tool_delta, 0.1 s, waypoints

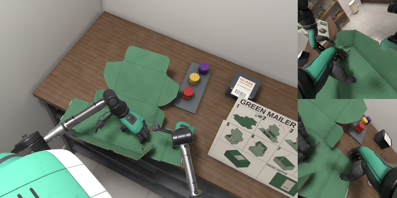R 173 1105 476, -4 99 -10, 33 11 94, 64, tips 15 8 124, 21 88 125, 4 87 125, -13 86 121, -28 88 109. L -13 1107 488, 1 100 0, -86 1 50, 78, tips 15 1 124, 21 -93 125, 4 -91 125, -13 -94 121, -27 -93 108. Base. Camera 1124, 4 85 52, 100 -5 0

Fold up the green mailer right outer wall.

R498485503499501501498t500500500i500498500m500499500r500500500l500500500 L501500505500500499499t500499500i500500500m500498500r500500500l499498499 B500500500
